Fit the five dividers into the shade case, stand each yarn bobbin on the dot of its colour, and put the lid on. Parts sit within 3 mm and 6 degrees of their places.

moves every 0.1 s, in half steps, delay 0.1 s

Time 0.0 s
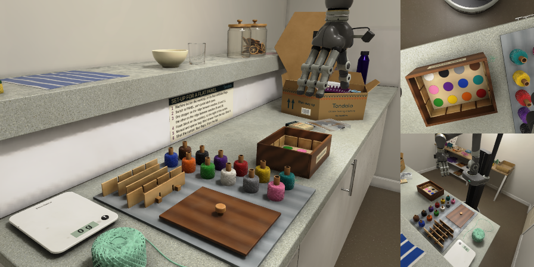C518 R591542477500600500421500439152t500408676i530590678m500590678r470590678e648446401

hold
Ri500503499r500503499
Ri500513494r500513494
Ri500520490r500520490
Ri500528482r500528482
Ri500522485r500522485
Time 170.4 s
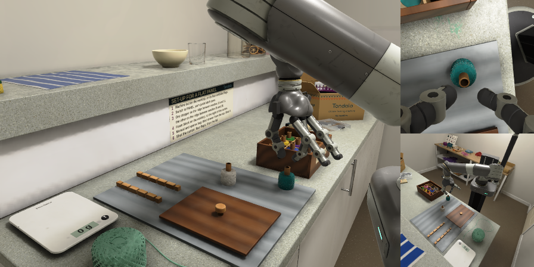C518 R559585453505600494563492423024t500475676i530624657m500523678r470624657e516494370

R501548503
R499540502
R500522500
R500506500
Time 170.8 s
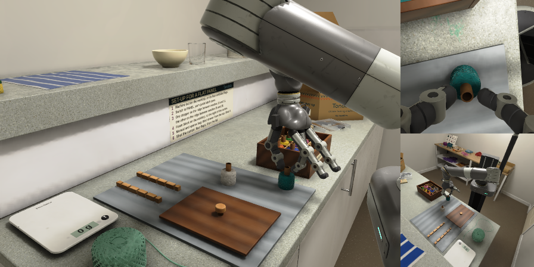C518 R559595454505600494563492423024t500475676i530624657m500523678r470624657e513499373

hold
Rt500506499m500497500
Rm500496500
Rt500506499m500496500
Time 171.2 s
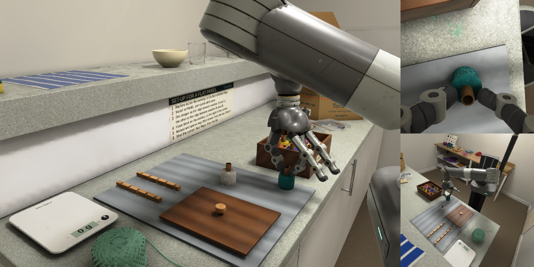C518 R559596454505600494563492423021t500477676i530624657m500521678r470624657e513499373

Rt500505500m500496500
Rt500505500m500496500
Rm500496500
Rt500501499i500499501m500497499r500499501
Rt500502499i500494505m500495498r500494505
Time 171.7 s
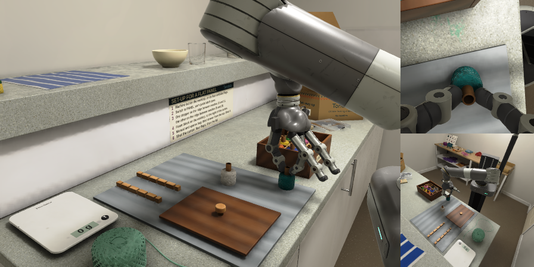C518 R559596454505600494563492423013t500482676i530624657m500518678r470624657e513499373

R500496500t500504498i500493506m500493497r500493506
R500476500i500492506m500494498r500492506
R500450500i500492506r500492506
R500424500i500492506r500492505
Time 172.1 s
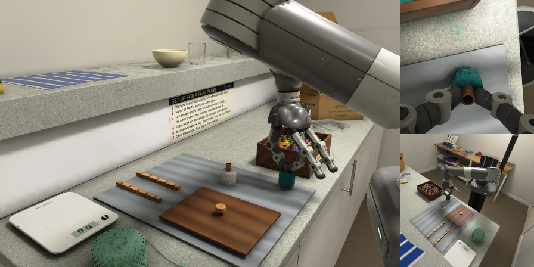C518 R559592454505600494563492423012t500482676i530617663m500517678r470617663e513498373

R501410506i500494505r500493505
R508418529
R516438560
R520470587i500500499r500498501
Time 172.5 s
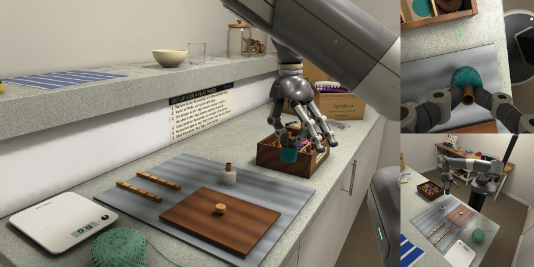C518 R560574458505600495563492423012t500482676i530610669m500517678r470609669e519489371

R523498601499502502500
R525510602
R523512596i500498501
R520510580
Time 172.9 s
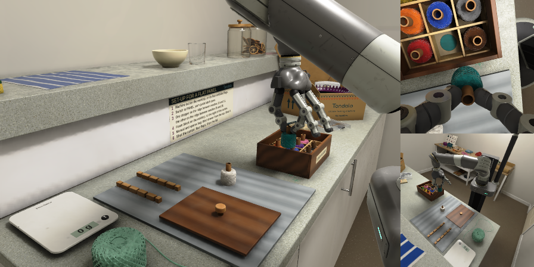C518 R565573480505600493563491423012t500482676i530610668m500517678r470608669e523488392

R514506559
R506504530
hold
hold
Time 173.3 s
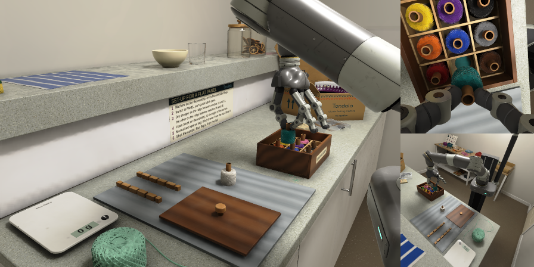C518 R568574490505600493563492423012t500482676i530608669m500517678r470608669e527491405

R500500500503500499500
R500500500
hold
hold
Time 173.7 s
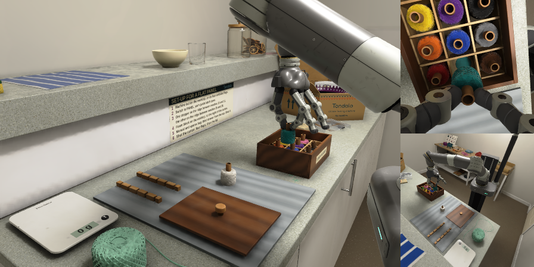C518 R568574490505600494563492423012t500482676i530608669m500517678r470608669e527491404

hold
R500514500
R501530498
R501542498
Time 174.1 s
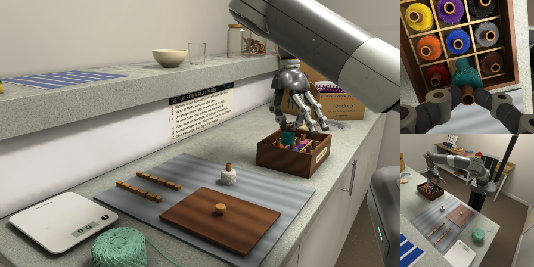C518 R568576490505600494563493423012t500482676i530608669m500517678r470608669e526492404

R500550500
R500554500
R500552500e486534510
R500544500
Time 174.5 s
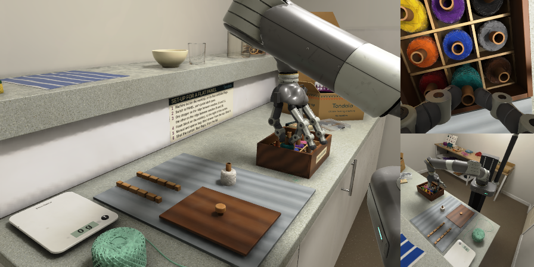C518 R568588490505600494563492423012t500482676i530608669m500517678r470608669e524497406

R500536500
R500522500
R501512498m500496499
R500506500t500501500m500499500
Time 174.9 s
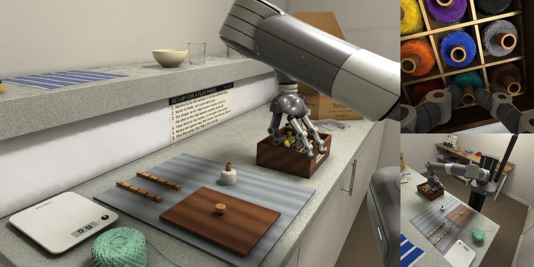C518 R568594490505600494563492423012t500482676i530608669m500517678r470608669e522502408

Rt500499500m500501500
Rt500497500m500502500
Rt500496500m500503500
Rt500496500
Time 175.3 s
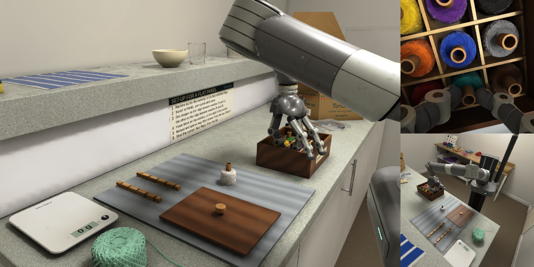C518 R568595490505600494563493423015t500481676i530608669m500519678r470608669e522503408

hold
Rt500497500i500503498r500503498
Ri500510494r500510494
Rt500499500i500511493r500511493
Ri500508494r500508494
